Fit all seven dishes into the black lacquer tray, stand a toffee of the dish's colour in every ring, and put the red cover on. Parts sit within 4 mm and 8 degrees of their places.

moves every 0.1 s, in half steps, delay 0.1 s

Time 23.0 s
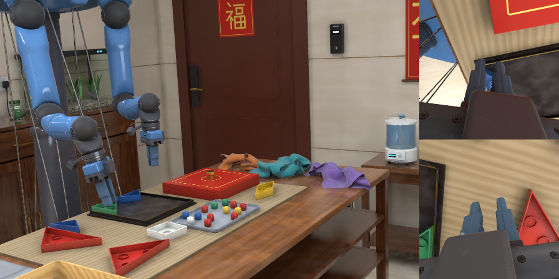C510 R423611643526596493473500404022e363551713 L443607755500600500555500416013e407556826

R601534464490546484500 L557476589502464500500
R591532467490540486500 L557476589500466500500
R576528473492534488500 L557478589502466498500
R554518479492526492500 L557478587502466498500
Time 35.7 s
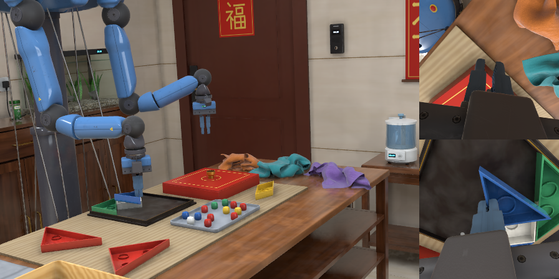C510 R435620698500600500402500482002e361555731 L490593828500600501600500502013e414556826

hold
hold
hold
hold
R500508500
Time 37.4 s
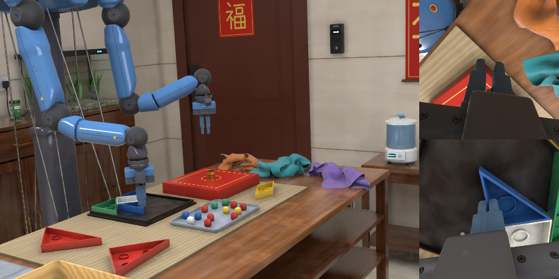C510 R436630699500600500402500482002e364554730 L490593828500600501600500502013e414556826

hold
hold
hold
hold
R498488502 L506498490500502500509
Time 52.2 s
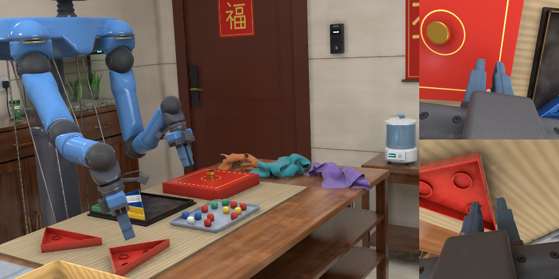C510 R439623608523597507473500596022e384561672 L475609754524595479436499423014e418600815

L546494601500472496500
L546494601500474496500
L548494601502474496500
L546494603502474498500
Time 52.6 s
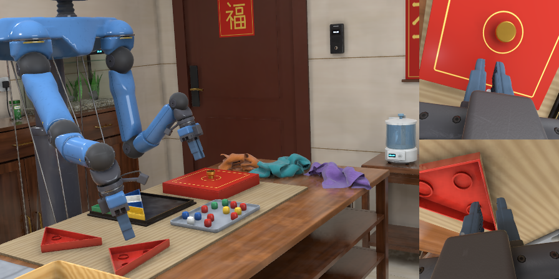C510 R439623608524597506473500596022e384561673 L486608776530594483453500412014e415601821

L546494603502472498500
L546496601502466494500
L546496599500462492500
L546498599500470492500
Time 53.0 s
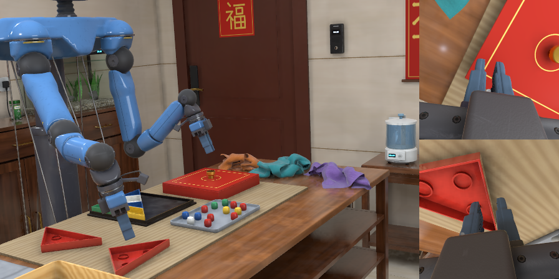C510 R439623608524597506473500596022e384561673 L496606798535593491473501404014e416601823

L546500599500480492500
L543502593500482494500
L539504583502484494500
L529504560502488496500
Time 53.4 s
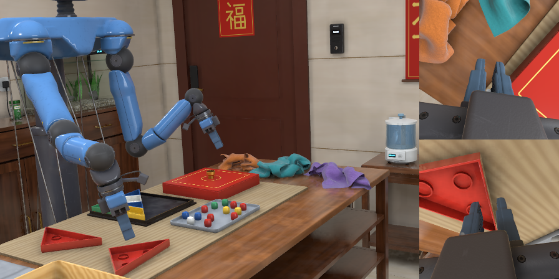C510 R439623608524597506472500596022e384561673 L506606819541591497491501400014e418601826

L517502538502490496500
L508500520
hold
hold
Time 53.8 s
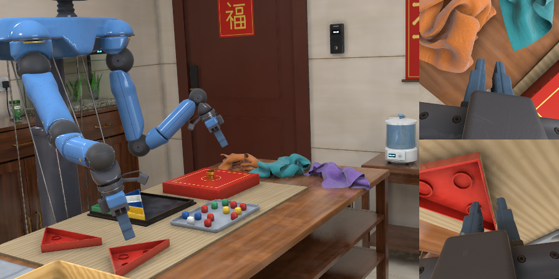C510 R439623608524597506472500596022e384561673 L510607828544590501498502400014e420601827

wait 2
L502500500
hold
L502500500
hold
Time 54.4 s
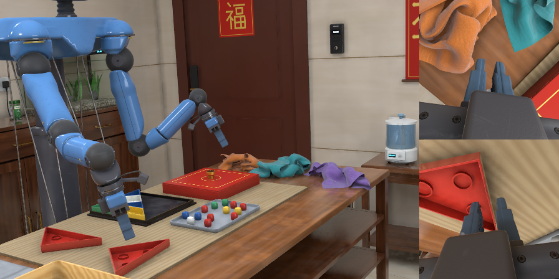C510 R439623608524597506472500596022e384561673 L511607828544590501498502400014e420601827

L500500500
hold
R500502500
R500510500
R498520500
R498528498
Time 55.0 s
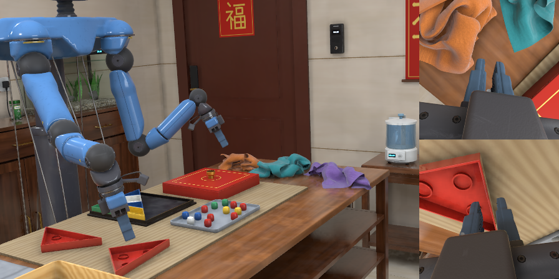C510 R439624608523597506473500596022e384561672 L511607828544590501498502400014e420601827

R500528500
R500522500
R500514500
R500506500
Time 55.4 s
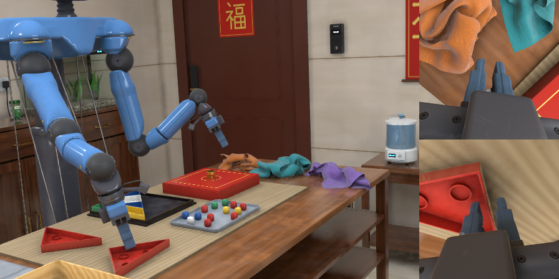C510 R438630607523597507472500596022e385560672 L511607828544590501498502400014e420601827

hold
hold
R500500500500500500478
hold
hold
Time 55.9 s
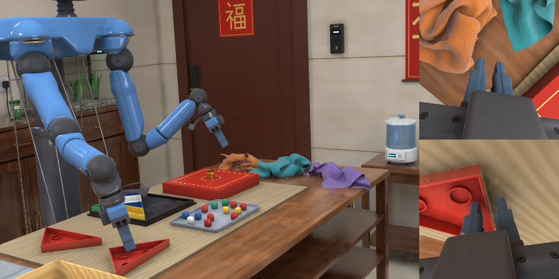C510 R439631607524597506473500596022e385559671 L511607828544590501498502400014e420601827

hold
hold
hold
R498492500
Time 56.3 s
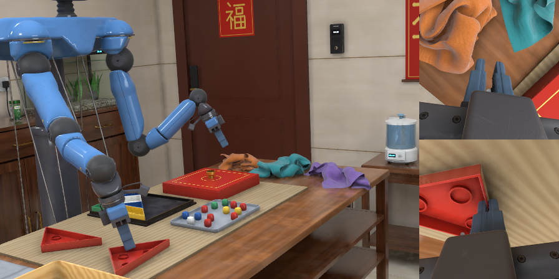C510 R439631607524597506473500596003e385559671 L511607828544590501498502400014e420601827

R500480500
R502462506
R504444520
R503444544
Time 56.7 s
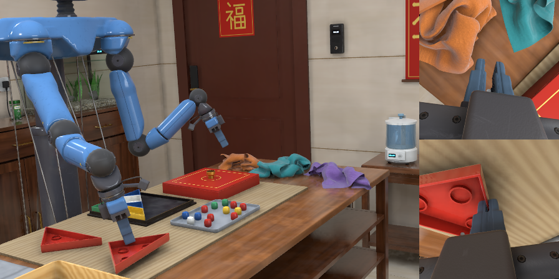C510 R439626608523597507473500596003e384561673 L511607828544590501498502400014e420601827

R507462574500502498500
R510482598502504500500
R512494608502504500500
R512498610
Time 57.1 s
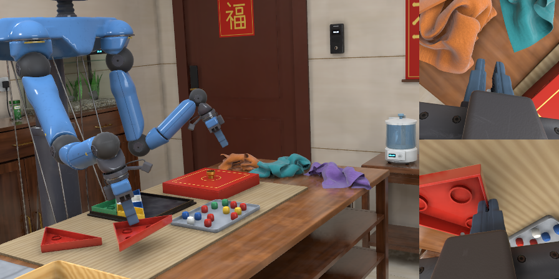C510 R441618625524597506475500597003e382575684 L511607828544590501498502400014e420601827

R512500612500502500500
R512500612500502500500
R512500612500502500500
R512500612502504500500
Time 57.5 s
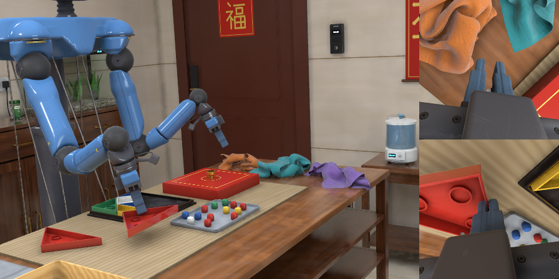C510 R443619650524597505477501597003e379587700 L511607828544590501498502400014e420601827

R512500610
R512500612500502500500
R512500612500504500500
R512500610
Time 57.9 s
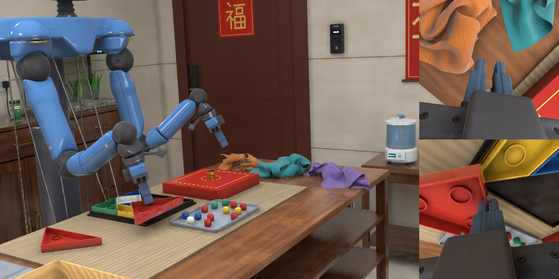C510 R446619674524597505479500598003e375594714 L511607828544590501498502400014e420601827

R512502610500502498500
R512504606500502498500
R510504600500502500500
R509504582
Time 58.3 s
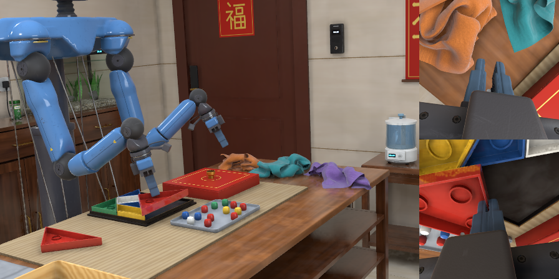C510 R449619697524597504481501598003e370597725 L511607828544590501498502400014e420601827

R505502554502502500500
R504500530
R502500512
hold
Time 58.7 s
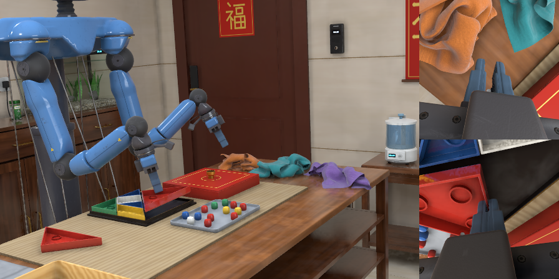C510 R450620708524597505483499598003e368598729 L511607828544590501498502400014e420601827

hold
R498498500498500498500
hold
R500498500498500500500
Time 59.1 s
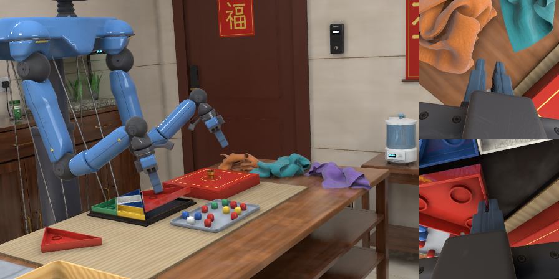C510 R450620708525597505483500598003e368598730 L511607828544590501498502400014e420601827

hold
hold
R500504500
R500512500498500500500
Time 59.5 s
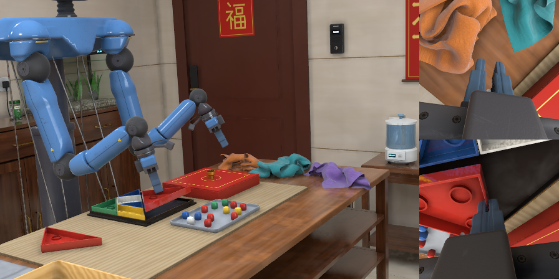C510 R450620708524597504483500598003e368598730 L511607828544590501498502400014e420601827

R500516500
R498516500
R498512500
R498510500
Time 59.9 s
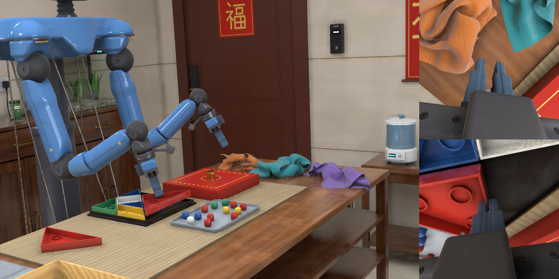C510 R450624708524597504483501598003e367599730 L511607828544590501498502400014e420601827

R498510500
R498510500
R500510498
R500510498
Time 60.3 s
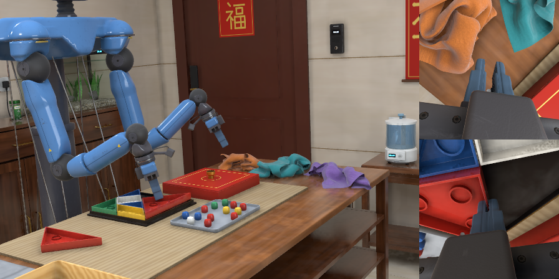C510 R450627708524597504483501598003e365599731 L511607828544590501498502400014e420601827

R500508500
R500506500
hold
R498502500500500500510
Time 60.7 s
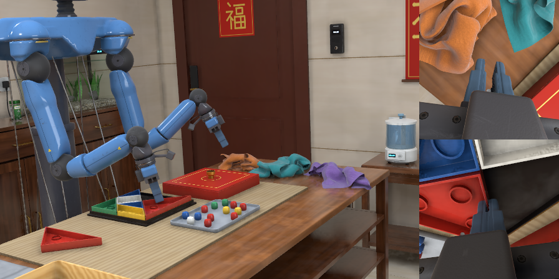C510 R450629708524597504483501598003e365599731 L511607828544590501498502400014e420601827

hold
hold
hold
hold
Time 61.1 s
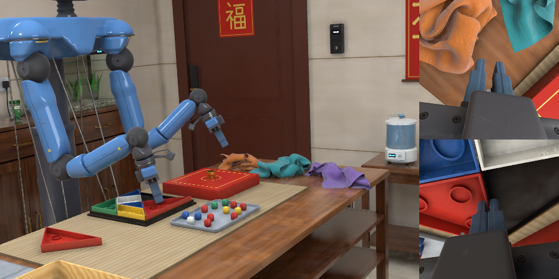C510 R450629708524597504482501598012e365599731 L511607828544590501498502400014e420601827

R500500500
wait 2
R500488500
R498474498
R494460492498500498500
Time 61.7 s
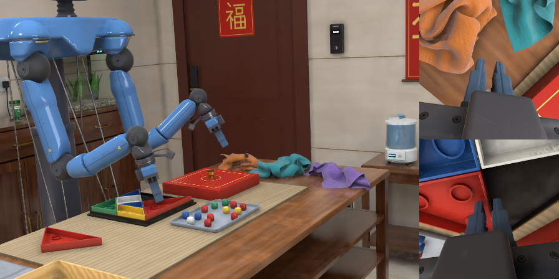C510 R450627708524597504483501598013e365599731 L511607828544590501498502400014e420601827

R488456484498496496500
R478470476496476498500
R469488466492454502509
R457498451488442506500
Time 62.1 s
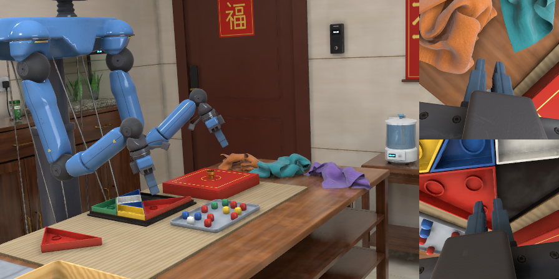C510 R446620704525597504470504595013e365599730 L511607828544590501498502400014e420601827

R447500441484436506500
R443500435478436504500
R443500435474436504500
R443500433472436506500
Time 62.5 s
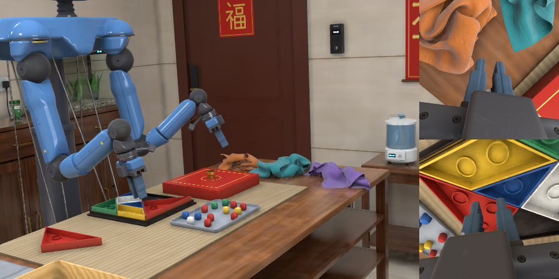C510 R434620690521598501430514570022e363599727 L511607828544590501498502400014e420601827

R443500433472438508500
R441502433474438514500
R441500433476438518500
R443500433478436518500
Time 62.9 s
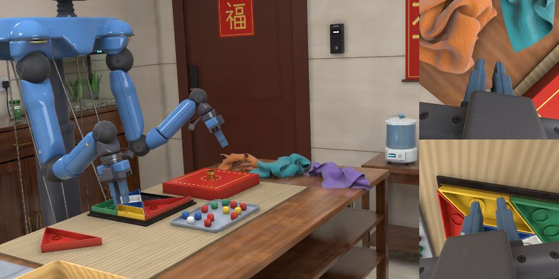C510 R422620676515598490405517526022e359600727 L511607828544590501498502400014e420601827

R445500435480436516500
R453500443482436514500
R459500449484438512500
R461502453486440510500
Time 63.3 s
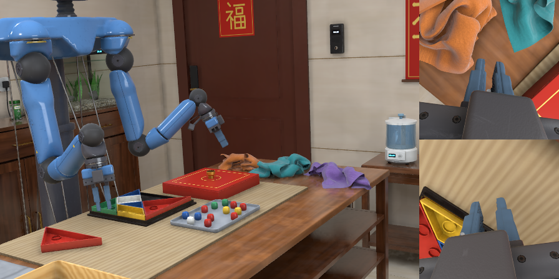C510 R410620663511598483403507477022e357600726 L511607828544590501498502400014e420601827

R461502453488442506500
R453506443492442504500
R443508433494446504500
R447508437496450500500
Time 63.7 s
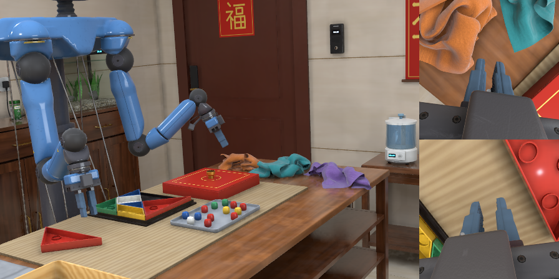C510 R400621651515597481422500437022e354600724 L511607828544590501498502400014e420601827

R457508451498456500500
R472506468500468500500
R484504482500480500500
hold
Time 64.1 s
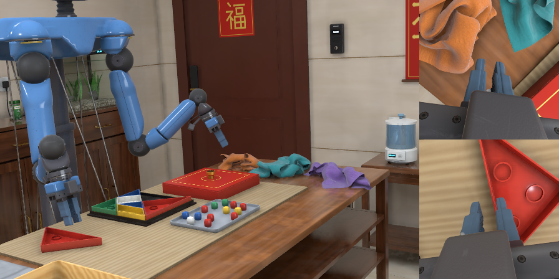C510 R392623641521597486444500417022e353599718 L511607828544590501498502400014e420601827

R498500498500498500500
R500498500
hold
R500500500
R500508500
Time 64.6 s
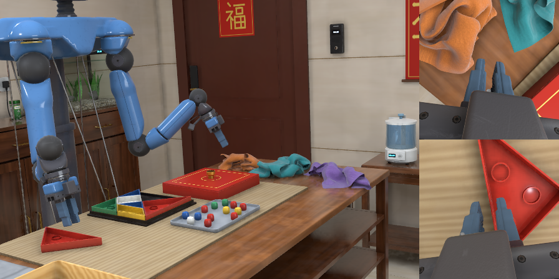C510 R391623641521597487446500416022e353599717 L511607828544590501498502400014e420601827

R500516500
R500524500
R498528500
R498526500
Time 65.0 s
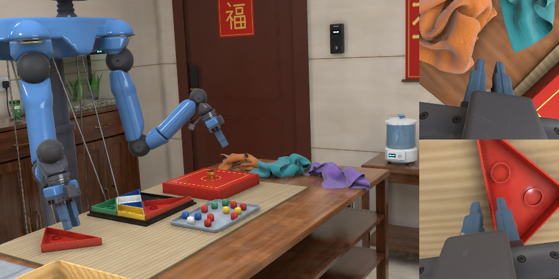C510 R392626641521597487446500416022e353599718 L511607828544590501498502400014e420601827

R500520500
R500510500
hold
hold
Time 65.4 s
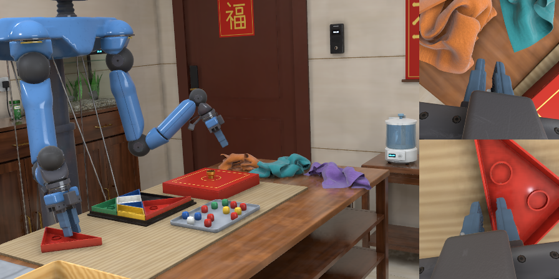C510 R391631641521597487446500416022e352599720 L511607828544590501498502400014e420601827

R500498500500500500478
hold
hold
hold
hold
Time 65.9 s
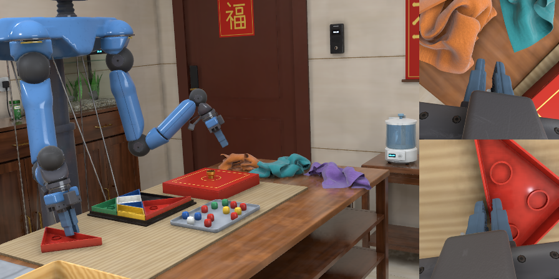C510 R391631641521597487445500416004e352599720 L511607828544590501498502400014e420601827

hold
R500494500
R500482500
R504462506
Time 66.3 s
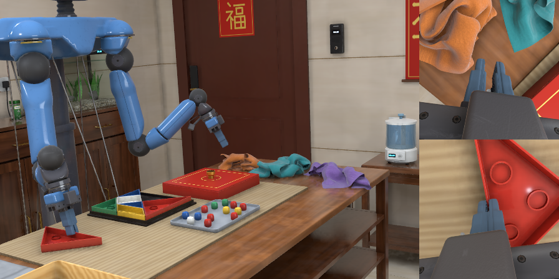C510 R391630641521597487446500416003e352599719 L511607828544590501498502400014e420601827

R510444516
R523444536
R539462559
R551482577
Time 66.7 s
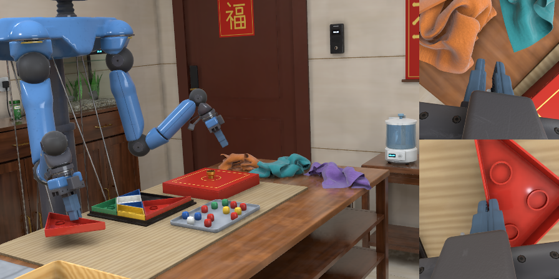C510 R395620646521597486445500416003e354599719 L511607828544590501498502400014e420601827

R557494585
R559498587500502500500
R559500587
R561500589
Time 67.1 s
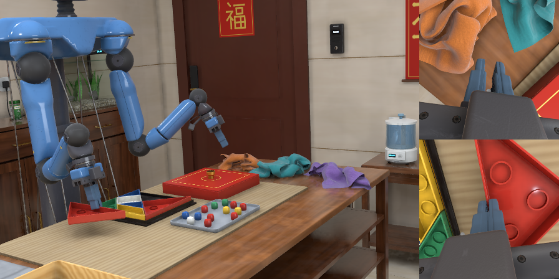C510 R408618665520597486444500417003e353601727 L511607828544590501498502400014e420601827

R561500589
R561498589
R559498589
R559498589
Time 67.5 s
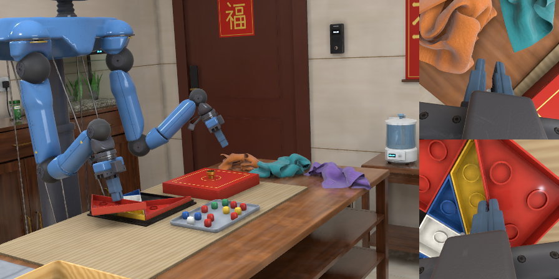C510 R421618684520597486444500417003e352601732 L511607828544590501498502400014e420601827

R561500587500502500500
R561500587
R561500589
R561500589502500498500
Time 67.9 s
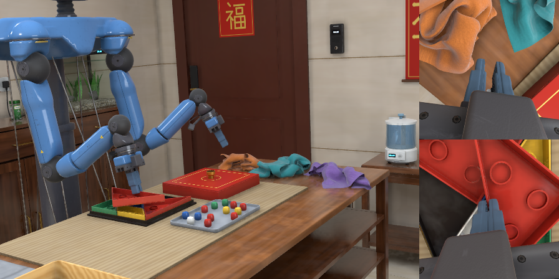C510 R434619703520597485443499418003e356601734 L511607828544590501498502400014e420601827

R561502589
R559504585
R553504577500500500500
R543502561
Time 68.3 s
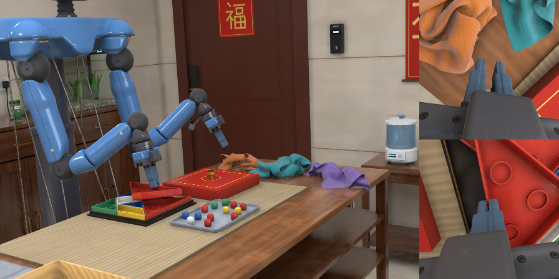C510 R447619722520597486443500418003e363600736 L511607828544590501498502400014e420601827

R529502540
R516502522
hold
R500498502
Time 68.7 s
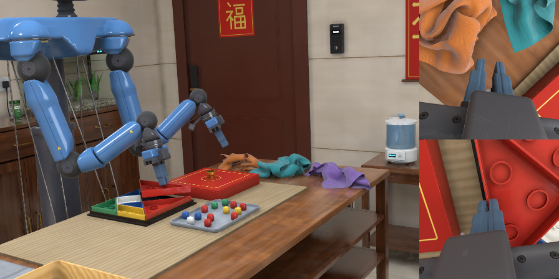C510 R453620730520597486443500418003e369599738 L511607828544590501498502400014e420601827

hold
hold
R498504500498500500500
R498512500498502498500
R498516500
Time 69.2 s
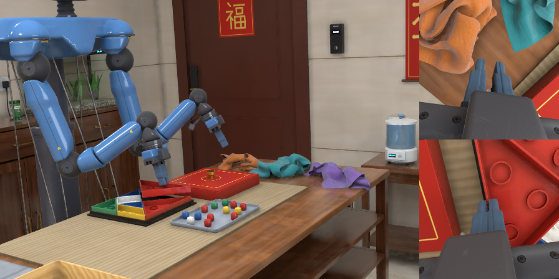C510 R453621730521597486443500418003e368599738 L511607828544590501498502400014e420601827

R500516500
R500514500
R498512498
R496510498
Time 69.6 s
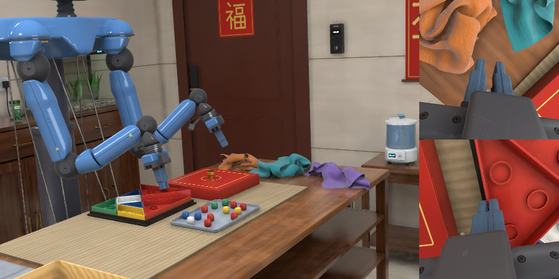C510 R453624730521597485442500418003e366599738 L511607828544590501498502400014e420601827

R498508500
R500508500
R500510500
R498510500
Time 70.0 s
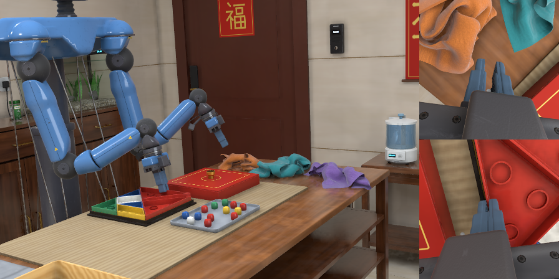C510 R452627730521597485442500418003e365599738 L511607828544590501498502400014e420601827

R500506502
R500502502
R500502500500500500510
hold
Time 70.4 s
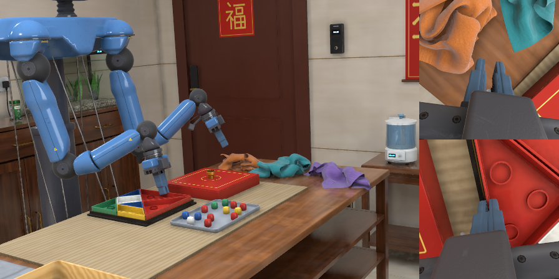C510 R452629730521597485442500418003e365600738 L511607828544590501498502400014e420601827

hold
hold
hold
hold
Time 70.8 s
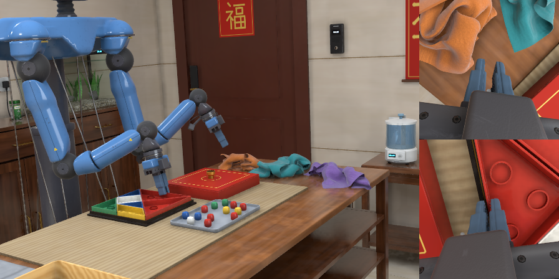C510 R452629730521597486442500418013e365600738 L511607828544590501498502400014e420601827

hold
hold
R500486500
R500472498
R508462492500498500500
